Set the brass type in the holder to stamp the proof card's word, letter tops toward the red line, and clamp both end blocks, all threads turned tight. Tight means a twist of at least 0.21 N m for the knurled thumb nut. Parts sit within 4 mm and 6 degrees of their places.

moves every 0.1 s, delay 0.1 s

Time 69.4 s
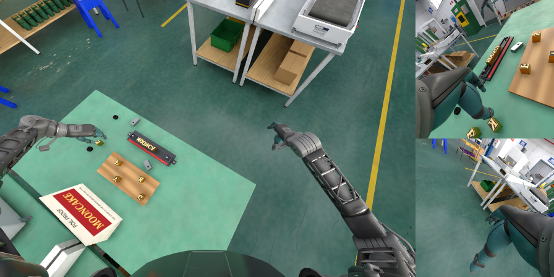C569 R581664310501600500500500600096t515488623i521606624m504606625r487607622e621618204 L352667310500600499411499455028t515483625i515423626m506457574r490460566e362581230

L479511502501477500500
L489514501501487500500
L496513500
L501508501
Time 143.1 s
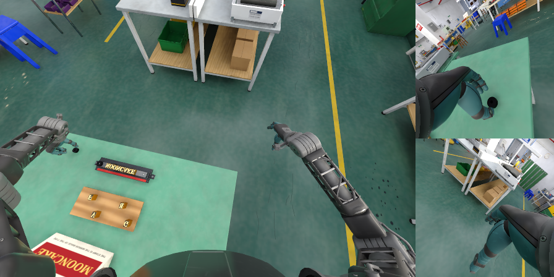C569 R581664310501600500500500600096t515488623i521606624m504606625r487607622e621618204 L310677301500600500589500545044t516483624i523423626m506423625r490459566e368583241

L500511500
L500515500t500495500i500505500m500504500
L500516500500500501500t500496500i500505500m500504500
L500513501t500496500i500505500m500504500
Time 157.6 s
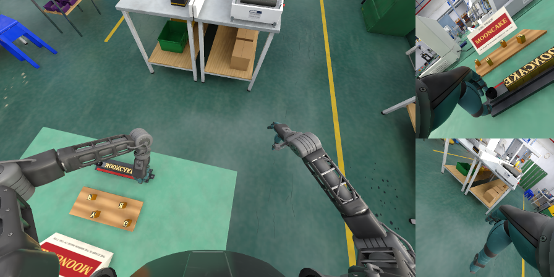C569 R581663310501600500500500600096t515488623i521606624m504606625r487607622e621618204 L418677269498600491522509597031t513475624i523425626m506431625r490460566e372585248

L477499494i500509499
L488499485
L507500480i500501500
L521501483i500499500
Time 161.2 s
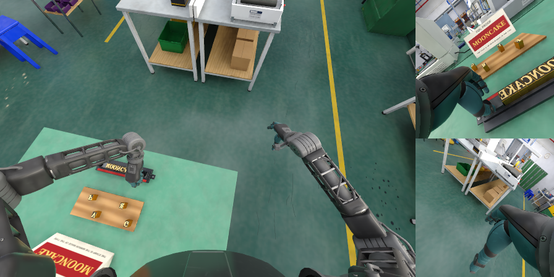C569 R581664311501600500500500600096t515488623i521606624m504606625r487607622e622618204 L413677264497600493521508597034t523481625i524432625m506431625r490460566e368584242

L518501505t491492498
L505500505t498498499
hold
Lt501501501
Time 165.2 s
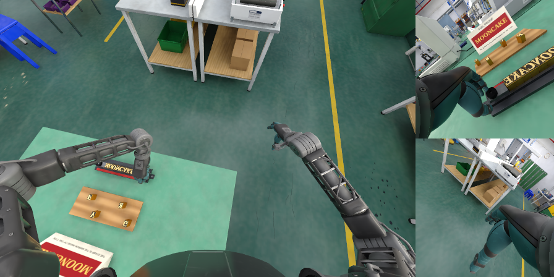C569 R581664310501600500500500600096t515488623i521606624m504606625r487607622e621618204 L418677269498600491522509597032t514475624i523425626m506431625r490460566e372586247

L476498494i500509499e488492486
L487498485t501500500
L507500480i500501500
L521501484i500499500
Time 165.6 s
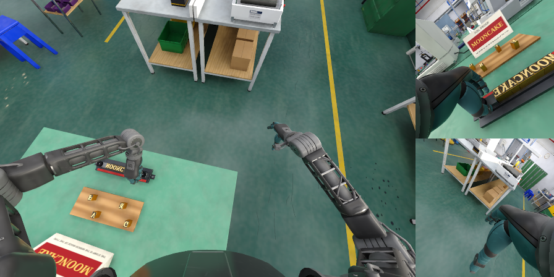C569 R581663311501600500500500600096t515488623i521606624m504606625r487607622e622618204 L410676267498600492522508597029t515476624i524432625m506431625r490460566e368583242

L527501497
L527501507i500499500
L513501515t491493499
L493500521t497497499
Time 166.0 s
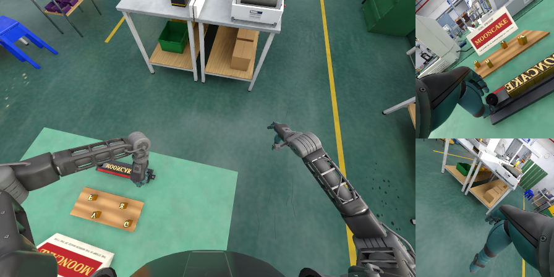C569 R581663311501600500500500600096t515488623i521606624m504606625r487607622e621618204 L418677265498600492522508597031t517477625i524431625m506431625r490460566e371585246

L478500515t499500500
L471500506t501501500
L476499494i500509499
L487498485501499500500
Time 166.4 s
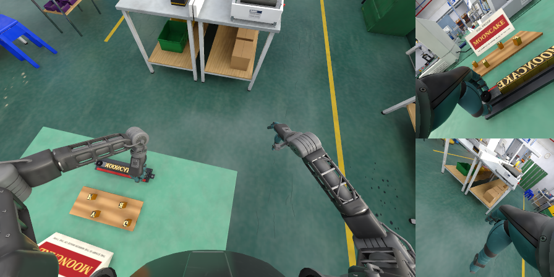C569 R581663310501600500500500600096t515488623i521606624m504606625r487607622e621618204 L413677270498600491521509597033t514475624i524428626m505426627r490460566e370584246

L508500480500491500500i500501500
L522501485500483500500i500499500
L515499500499476500500
L504500510498474499500t492495499
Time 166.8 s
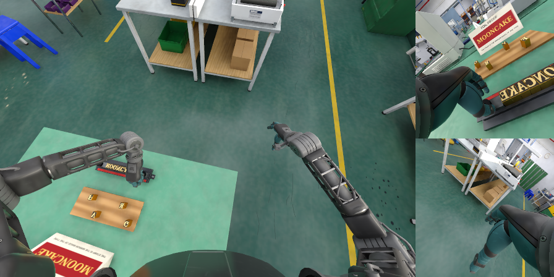C569 R581663311501600500500500600096t515488623i521606624m504606625r487607622e622618204 L413677264499600493509507599033t522480625i524432625m506431625r490460566e367583240

L500501509499482499500t491493499
L499501504500493500500
L500500501t500499500
Lt502501500
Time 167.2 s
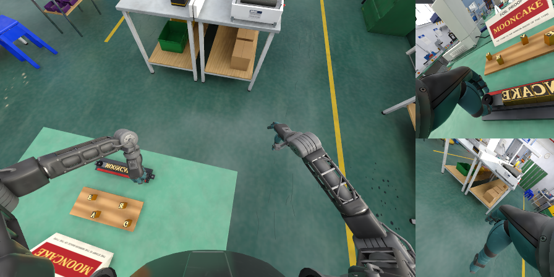C569 R581663311501600500500500600096t515488623i521606624m504606625r487607622e621618204 L414677267501600491483509598028t513474624i524431625m506431625r490460566e367584239

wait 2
L500500501t501496500i500504500m500505500
hold
Lt500496500i500504500m500505500
Lt500501500i500505500m500501500
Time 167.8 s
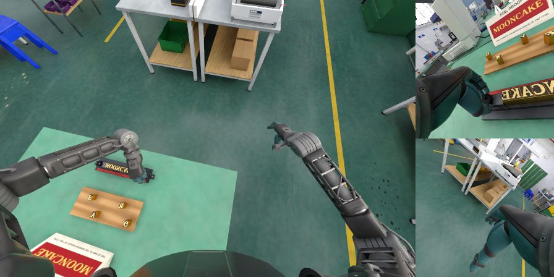C569 R581663310501600500500500600096t515488623i521606624m504606625r487607622e621618204 L414677267501600491483509598024t515473624i524434625m506434625r490460566e367584239

L500501500t500494499i499503500m500503499
Lt502481494i498508497m500509496r500500498
Lt503475492i498510496m500511495r500500497
L501500500499501500500t503477492r500500497
L501500500499507500500t503476492i498512496m499513495r500500497e503498506
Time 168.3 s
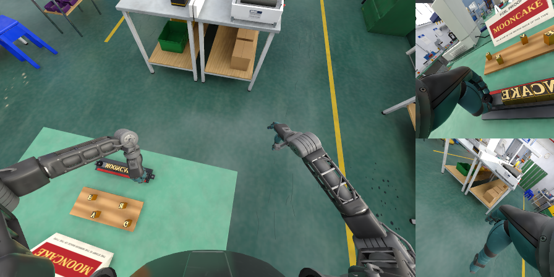C569 R581663310501600500500500600096t515488623i521606624m504606625r487607622e621618204 L414677267501600491484509598020t515471624i524436625m506436625r490460563e367584239

L500500500500513500500t503473490i498513496m499514494r500500497
L500500500500515500500t503471489i498514495m499515494
L500500500500515500500r500499497
L499500500500515500500t501470488i498515495
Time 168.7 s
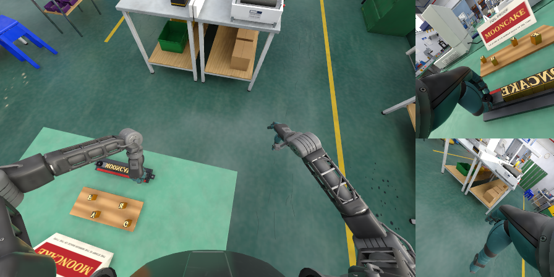C569 R581663311501600500500500600096t515488623i521606624m504606625r487607622e621618204 L414677267500600491501509600018t517470624i524436625m505437625r490460560e368584242

L499500500500516500500t500469487i498516494m500514493r500499497
L499500500500516500500t499469487r500499498
L499500500500516500500t498470487
L498500500500515501500
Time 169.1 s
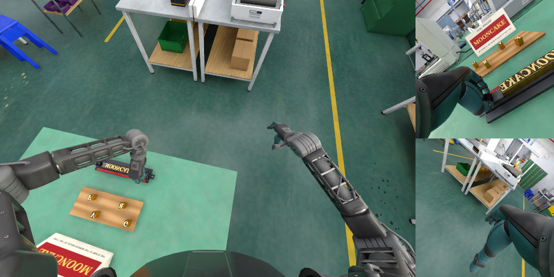C569 R581663310501600500500500600096t515488623i521606624m504606625r487607622e621618204 L415677267498600491524509597018t520470624i524436625m505438624r490458557e370584245

L498500500500514501500t496470487r500499499
L498500500500510500500
hold
Lt494470487i497517494m501513494
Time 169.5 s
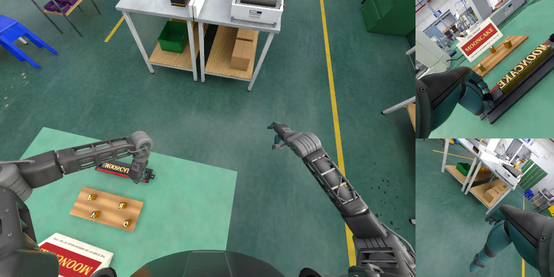C569 R581663310501600500500500600096t515488623i521606624m504606625r487607622e621618204 L415677267497600492540509591017t520469624i524436625m505438624r490457556e371584247

hold
hold
L497499501t496484495i499509497m500507497
Lt500499500i501500500m499500500
L497498500t500502500i500498500m500498500
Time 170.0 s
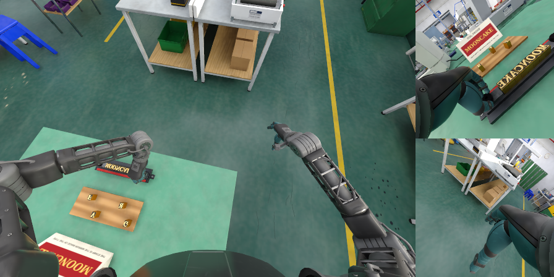C569 R581663310501600500500500600096t515488623i521606624m504606625r487607622e621618204 L415677267497600492540509591018t520470624i524435625m505438625r490457556e371584247

L498497500t500504500i500496500m500496500
Lt498510500i499490500m501489500r500501502
L500497501t496524499i500479500m501481500r500502506
L501491501t496521500i499481500m501478500r500502508
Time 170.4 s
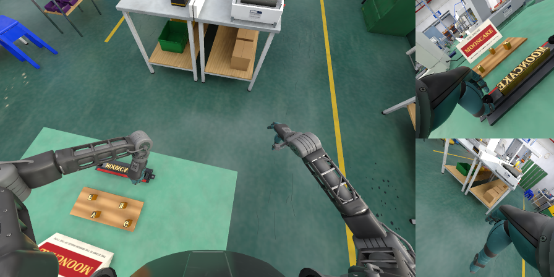C569 R581664310501600500500500600096t515488623i521606624m504606625r487607622e621618204 L414676267496600492540509591035t519478624i524427625m505429625r490458557e371584246

L502483501500499500500
L502475506500496500500t498504500r500501504
L504471514501491500500
L507473526502482500500i500499500r500500502e501490505
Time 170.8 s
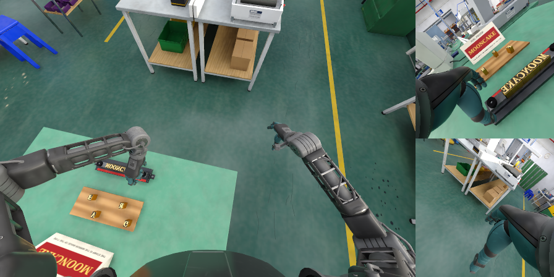C569 R581664310501600500500500600096t515488623i521606624m504606625r487607622e621618204 L415668269497600492536509593070t515496624i524411625m506411625r490460565e370582245

L509478536503475500500e504491509
L510481541504472500500
L509483540504473500500
L508485534503476499500
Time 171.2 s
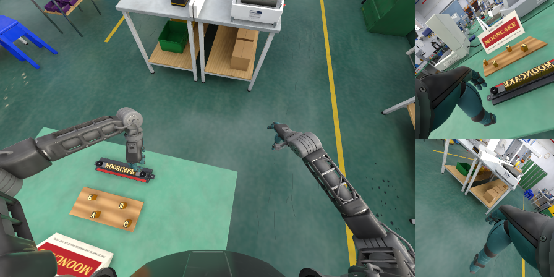C569 R581663311501600500500500600096t515488623i521606624m504606625r487607622e621618204 L419658284499600496501504600070t515496624i524411625m506410625r490460566e371578248

L507488528502480499500
L505491521502485500500
L504494514502490500500
L502497507
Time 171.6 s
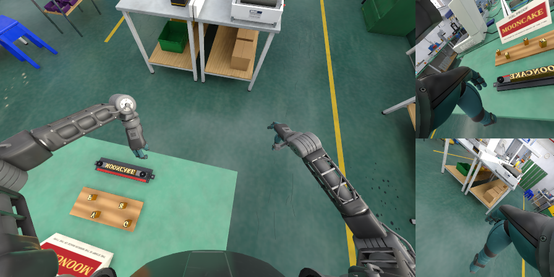C569 R581663311501600500500500600096t515488623i521606624m504606625r487607622e621618204 L422653295500600499474501597070t515496624i524411625m506410625r490460566e373577251

hold
L500500500500500500500
hold
hold
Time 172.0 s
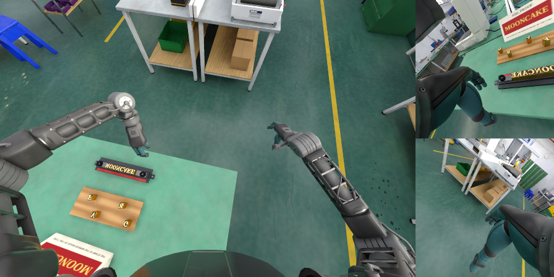C569 R581663310501600500500500600096t515488623i521606624m504606625r487607622e621618204 L422653296500600500472500596070t515496624i524411625m506410625r490460566e373577252

hold
hold
hold
hold
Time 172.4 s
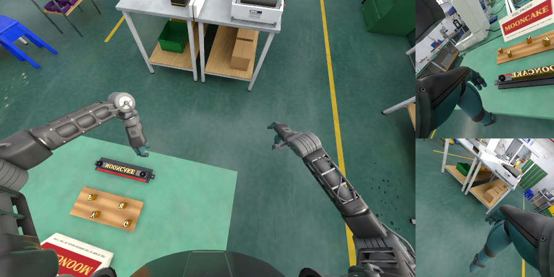C569 R581663310501600500500500600096t515488623i521606624m504606625r487607622e621618204 L422653296500600500472500596070t515496624i524411625m506410625r490460566e373577252

done
